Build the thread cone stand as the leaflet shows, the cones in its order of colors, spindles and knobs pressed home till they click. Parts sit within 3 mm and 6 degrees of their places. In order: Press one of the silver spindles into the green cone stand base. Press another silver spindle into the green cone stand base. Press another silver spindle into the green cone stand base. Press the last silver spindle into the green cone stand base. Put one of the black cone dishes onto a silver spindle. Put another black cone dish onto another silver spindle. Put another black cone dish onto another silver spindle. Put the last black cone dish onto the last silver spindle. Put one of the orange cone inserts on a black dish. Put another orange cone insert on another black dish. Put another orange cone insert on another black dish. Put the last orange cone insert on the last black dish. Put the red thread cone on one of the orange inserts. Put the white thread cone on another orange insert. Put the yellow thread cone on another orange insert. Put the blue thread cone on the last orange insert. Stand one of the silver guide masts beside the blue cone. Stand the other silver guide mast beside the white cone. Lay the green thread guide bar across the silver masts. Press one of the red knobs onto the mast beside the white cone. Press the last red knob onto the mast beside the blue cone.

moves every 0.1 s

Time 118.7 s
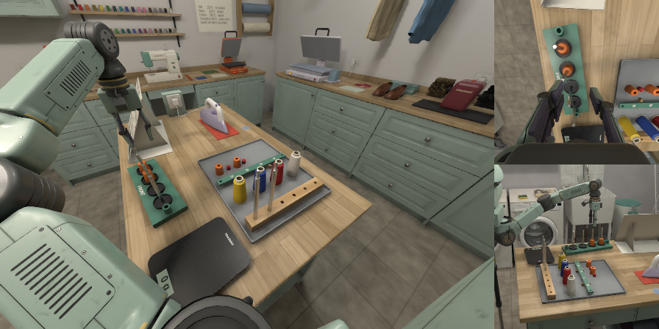C540 R416568368500600500584500554046e419543285 E476540

R559522519500472500500
R562526519500472500500
R564527519500471500500
R562526519500471499500
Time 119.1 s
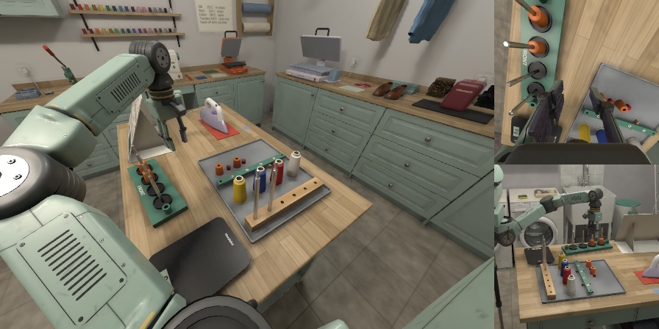C540 R438576374499600500561500579046e422544291 E476540

R563526519500471499500
R563526520500471499500
R562526519500472500500
R561526519501472500500
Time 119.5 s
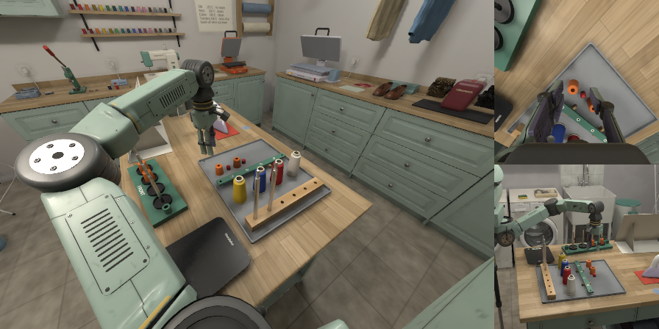C540 R468588383499600499519501598046e431545303 E476540

R559526518501473500500
R547525514501478499500e522503521
R532523510501485499500
R514514505501493499500
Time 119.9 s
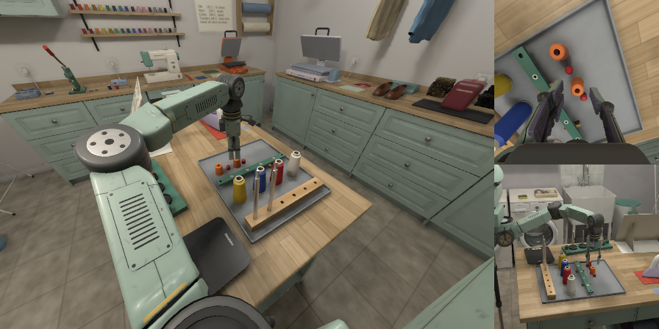C540 R487598388499600500488500599046e440547312 E476540

hold
hold
R500500500500500500500
R500500500
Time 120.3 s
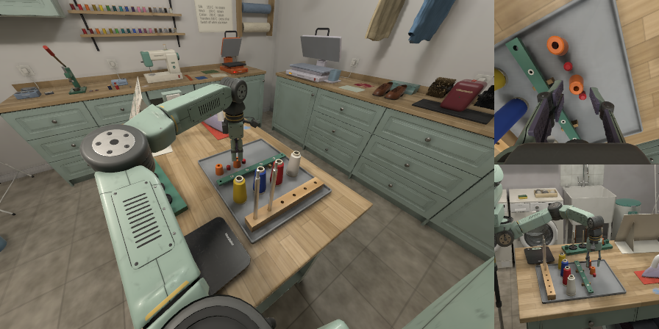C540 R489600389500600500486500599046e441547313 E476540

R500502500
R499508500
R499516500
R499519500
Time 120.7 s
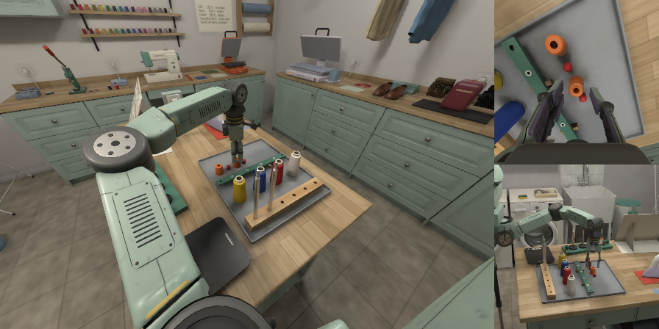C540 R488603389500600500486500599046e440549313 E476540

R500516500
R500509500
hold
hold
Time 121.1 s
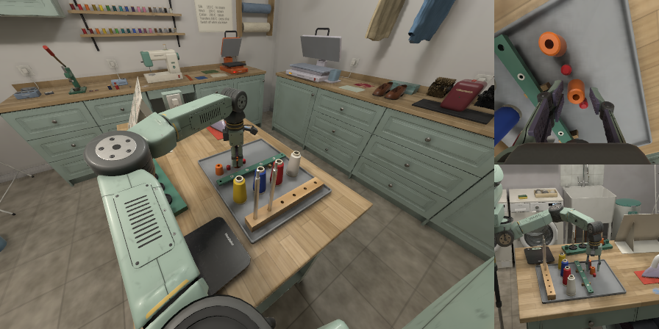C540 R488607389500600500486500599046e439551313 E476540

hold
R500500500500500500460
R500500500500500500460
R500500500500500500460
R500500500500500500460
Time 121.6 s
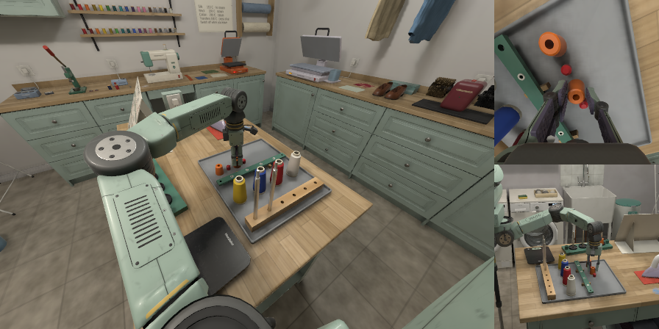C540 R488607389500600500486500599033e439551313 E476540

hold
hold
hold
hold
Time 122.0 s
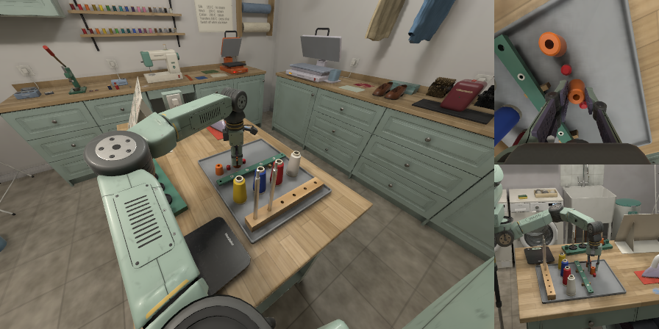C540 R488607389500600500486500599029e439551313 E476540

hold
hold
R498483499500501500500
R494465497500503500500
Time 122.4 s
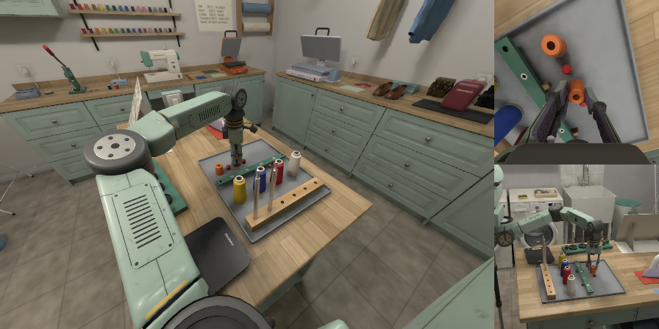C540 R488605388500600500486500599029e439550313 E476540

R484449491500510500500
R472445485500517500500
R460448480500523500500
R453454476499527500500
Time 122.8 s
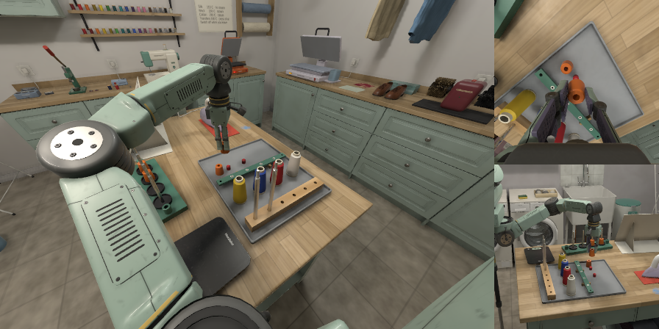C540 R475582382500600501513499599029e435542305 E476540

R448461474499530500500
R446466472499532500500
R442471470499534501500
R441477468499535501500
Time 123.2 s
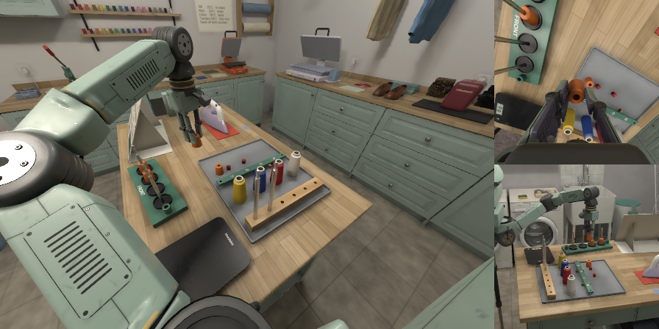C540 R453568371500600501555499583029e426539293 E476540

R440484467499536501500
R439490465499537500500
R440498465499537500500
R443504466500535500500e479513465
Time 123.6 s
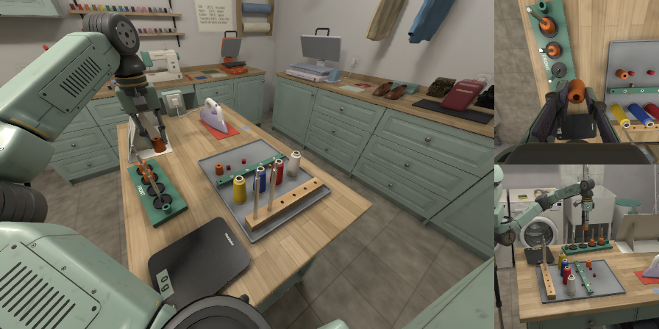C540 R428565357501600500590499544029e415543279 E476540

R455513474500528501500e486504466
R471518483499518501500e491502475
R486514492499509501500e495502487
Re498501495
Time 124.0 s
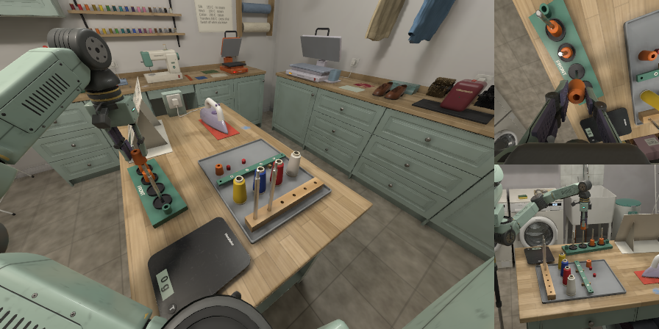C540 R417570350500600500597500523029e411545268 E476540

hold
hold
R501503501
R501505501
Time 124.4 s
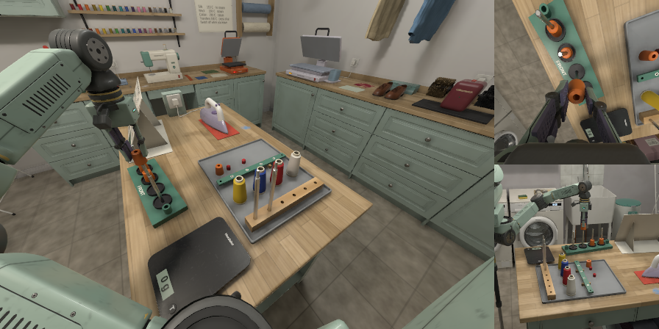C540 R417571351500600500597500523029e411545268 E476540

R500507501
R500508500
R500509500
R500509500
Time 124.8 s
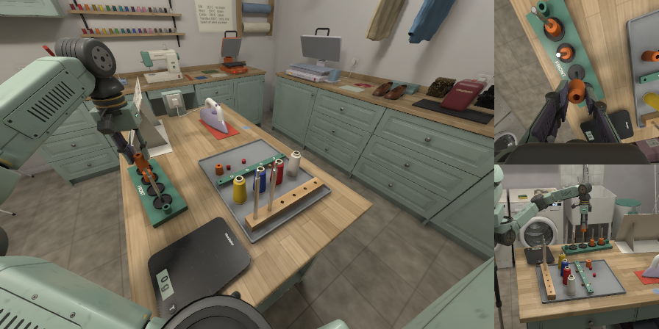C540 R417574351500600500597500523029e410547268 E476540

R500506500
R500503500
hold
hold
R500514500
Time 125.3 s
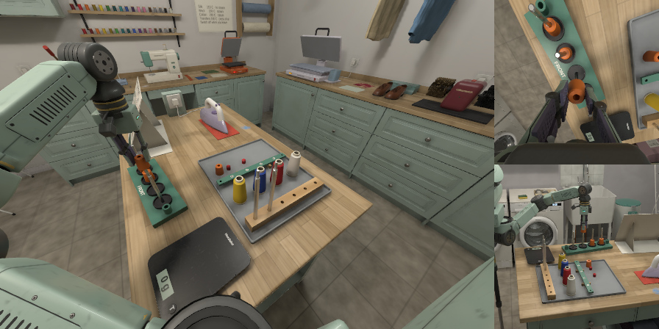C540 R417575351500600500597500523029e409548267 E476540

R500528500
R500538500
R500540500
R500541500
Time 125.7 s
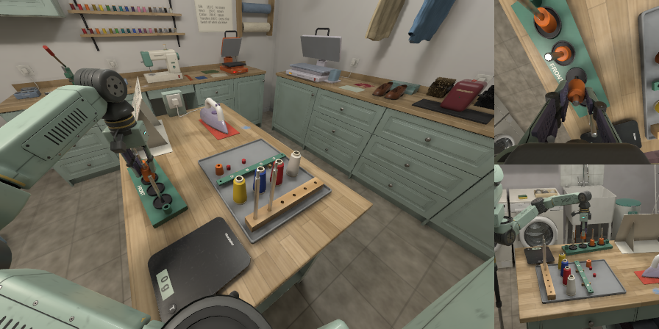C540 R417589351500600500597500523029e406555265 E476540

R500539500
R500529500
R500519500
R500509500
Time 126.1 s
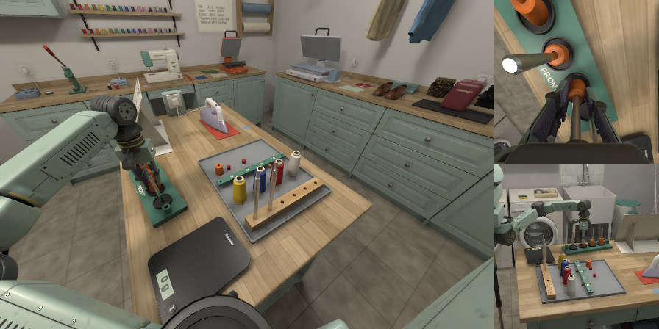C540 R417601351500600500597500523029e404561264 E476540

hold
hold
R500500500500500500513
hold
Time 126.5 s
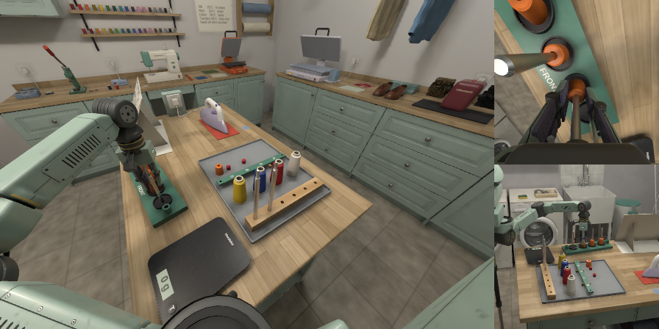C540 R417602351500600500597500523030e404561264 E476540

hold
hold
hold
hold
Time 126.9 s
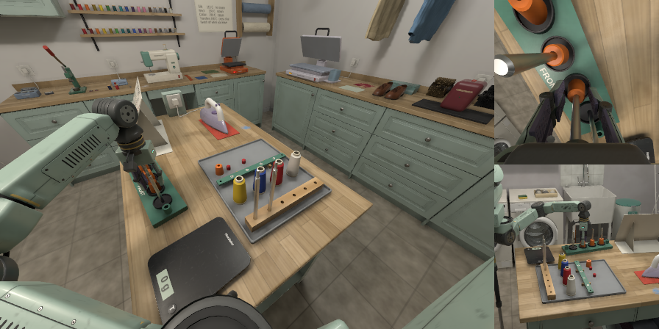C540 R417602351500600500597500523042e404561264 E476540

R500485500500500500504
R500468500
R500450500
R501443500
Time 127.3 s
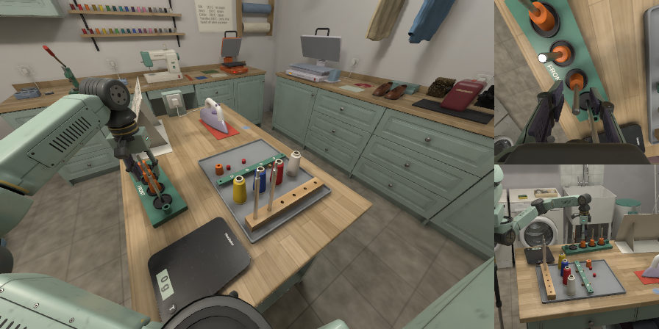C540 R417588351500600500597500523046e406556265 E476540

R502440501
R506446503500501500500
R516467509500503500500
R528490515500506500500
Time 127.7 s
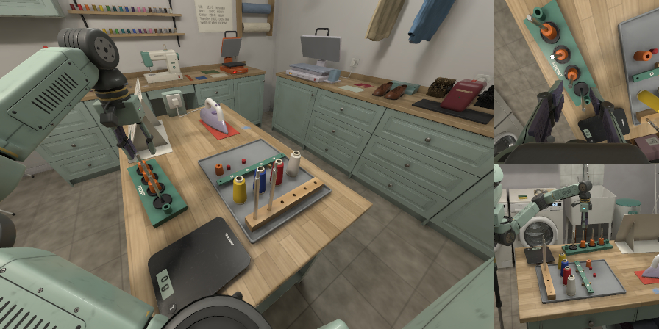C540 R422570353500600500598500520046e411545270 E476540

R539513520500508500500
R547525524500509500500
R550531525500509500500
R549531526500509500500
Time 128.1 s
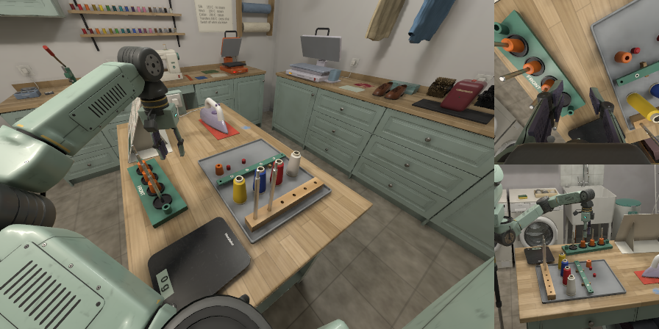C540 R441580363500600500600500508046e414548280 E476540

R550532526500509500500
R550532526500509500500
R549532525500510499500
R547530524500509499500e517510530
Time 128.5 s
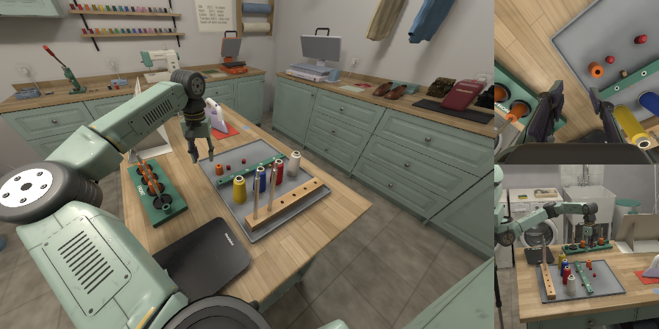C540 R461593373500600499600500494046e420553294 E476540

R537525519501507500500
R527520513501505500500
R512511506
hold
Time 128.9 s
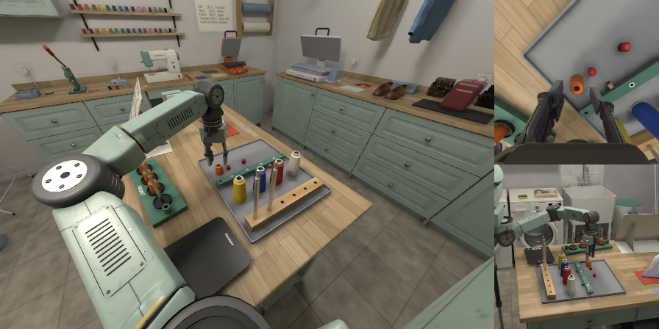C540 R471600377500600500599500488046e425556302 E476540

hold
R500500500
R500502500
R500508500
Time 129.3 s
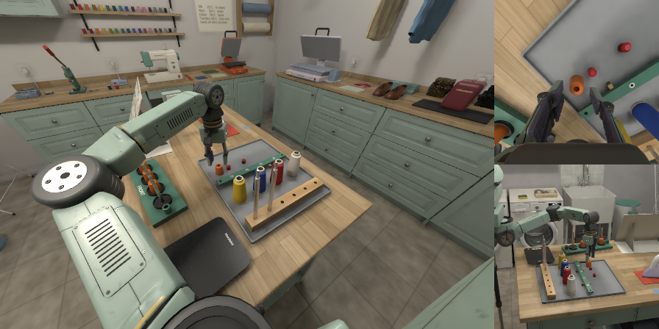C540 R471600377500600500599500488046e425556302 E476540

R500516500
R500519500
R500516500
R500509500
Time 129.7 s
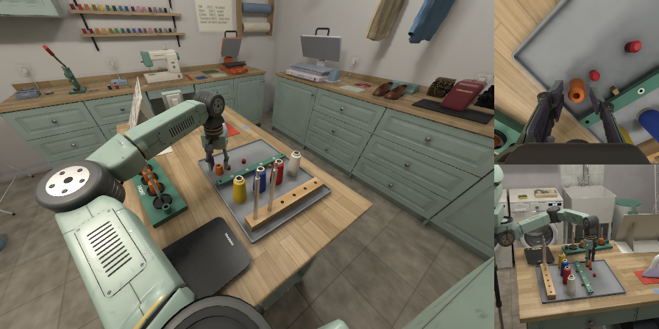C540 R471607377500600500599500489046e424559302 E476540

hold
hold
R500500500500500500460
R500500500500500500460
R500500500500500500460
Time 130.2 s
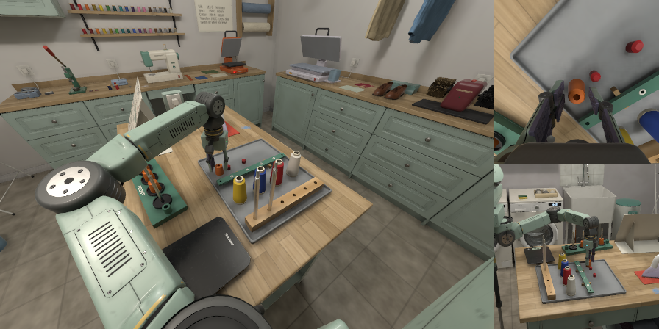C540 R471607378500600500599500489040e423560302 E476540

R500500500500500500460
hold
hold
hold
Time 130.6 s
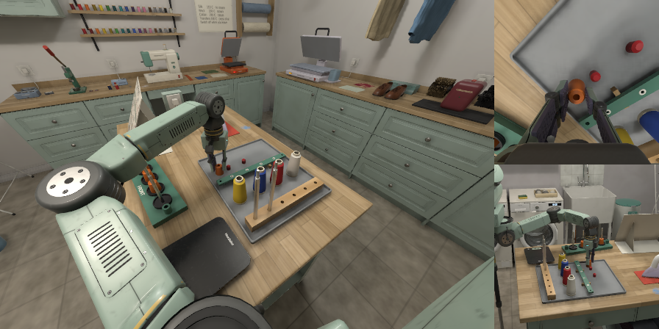C540 R471607378500600500599500489029e423560302 E476540

hold
hold
hold
R494488494
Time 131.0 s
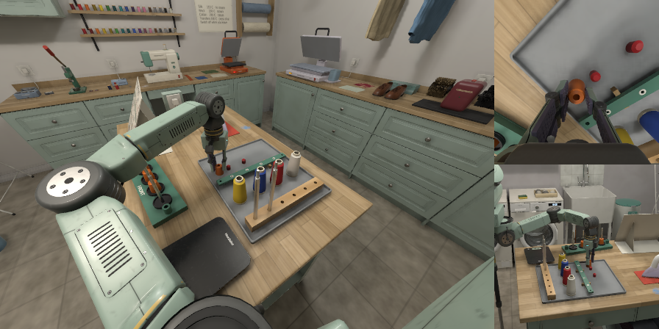C540 R471607378500600500599500489029e423560302 E476540

R487475488500499500500
R478464478500497500500
R471459470500496500500
R465458466500496500500
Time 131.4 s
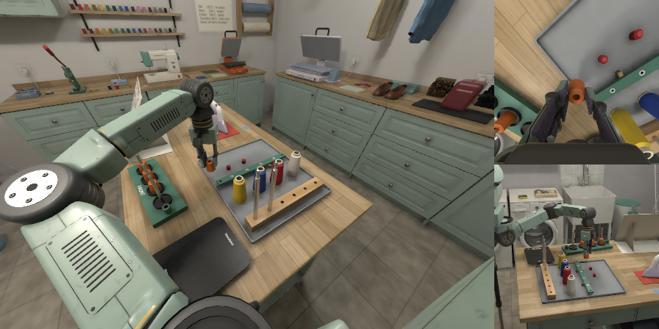C540 R463594369500600501600500492029e419554293 E476540

R464459466499496500500
R464460465499496500500
R464459464499496500500
R463462464499496500500
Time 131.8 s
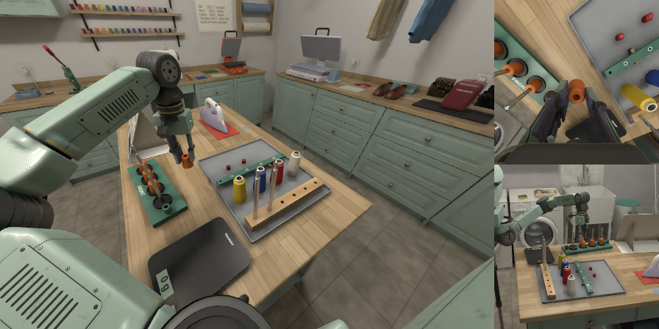C540 R449580357500600501600500497029e413548277 E476540

R462464463499495500500
R462473463499495500500
R464483466499496500500
R475501476499497500500
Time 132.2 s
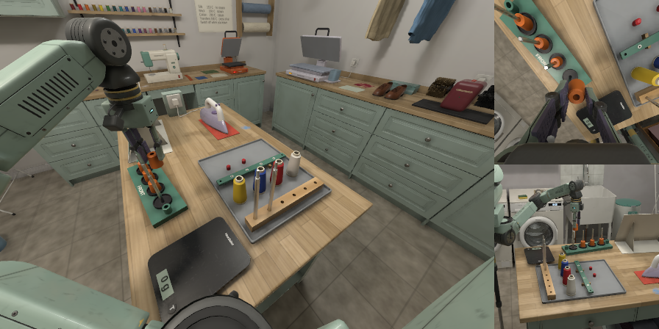C540 R434567342500600501600500503029e409545263 E476540

R485514486
R494514495
hold
hold
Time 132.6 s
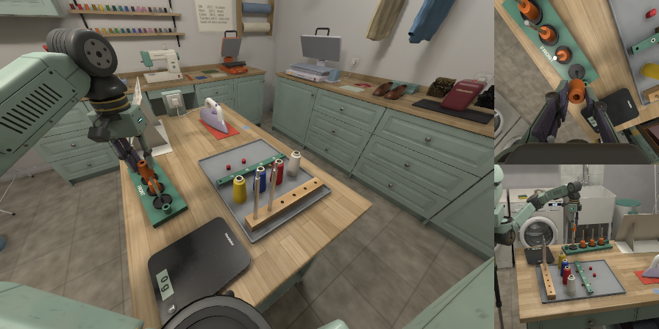C540 R428570337500600500600500505029e407548258 E476540

hold
hold
R501503500
R501505501
R500507501
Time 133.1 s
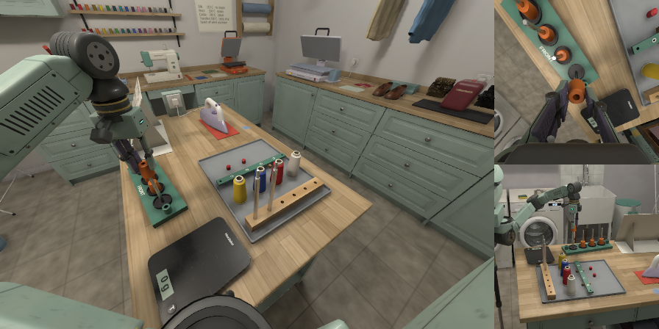C540 R429571337500600500600500505029e407548258 E476540

R500508500
R500510499e499502496
R500509500
R500506500
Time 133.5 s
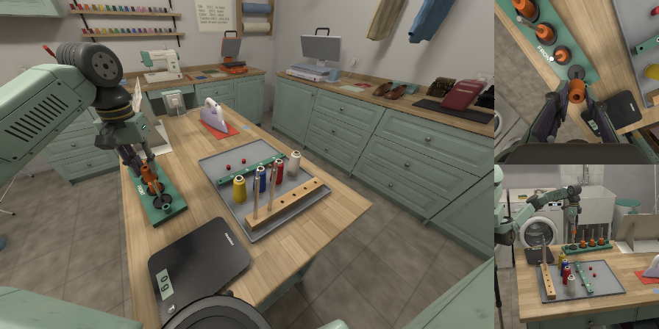C540 R429575337500600500600500505029e407549257 E476540

hold
hold
hold
R500513501e501495493
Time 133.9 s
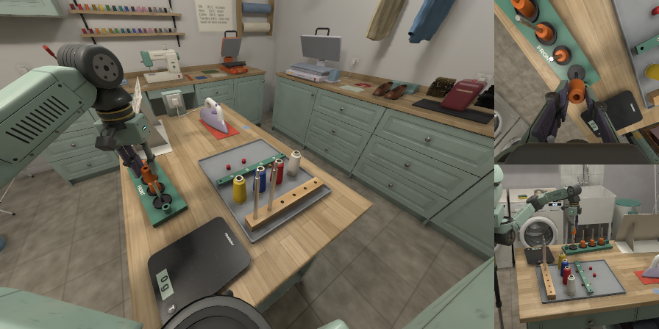C540 R429576337500600500600500505029e406550257 E476540

R500527500e499498489
R500537500e495510490
R500540500e493518494
R500542500e493521495
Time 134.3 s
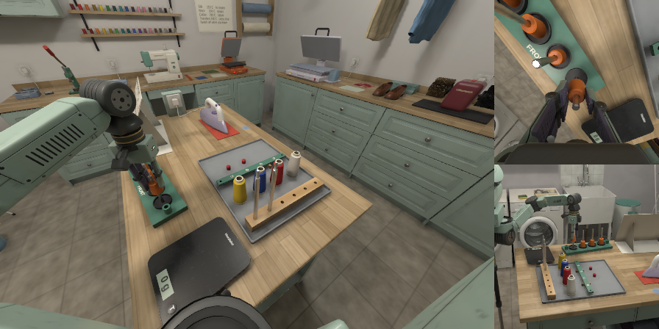C540 R429591337500600500600500505029e405553254 E476540

R500539500e494519495
R500529500
R500518500
R500509500
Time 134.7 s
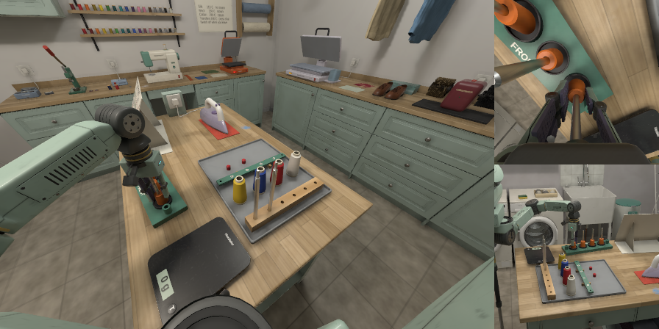C540 R429602337500600500600500505029e403559253 E476540

hold
hold
R500500500500500500513
hold
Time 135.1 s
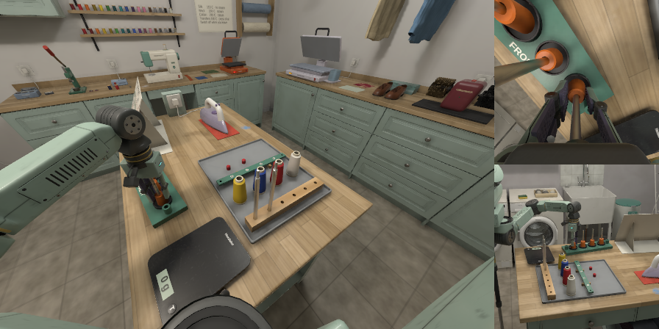C540 R429602337500600500600500505033e403559252 E476540

hold
hold
hold
hold
R500484500500500500520
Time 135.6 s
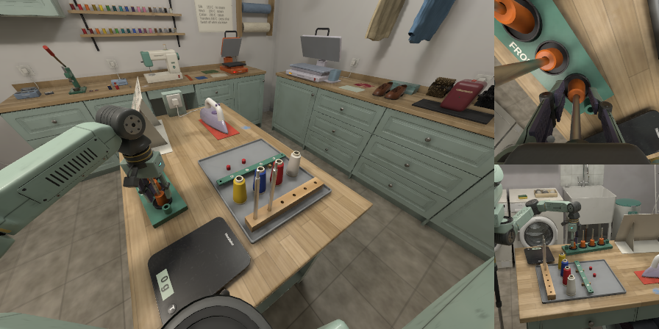C540 R429602337500600500600500505042e403559252 E476540

R500465500
R500447500
R501439500
R506438502500499500500
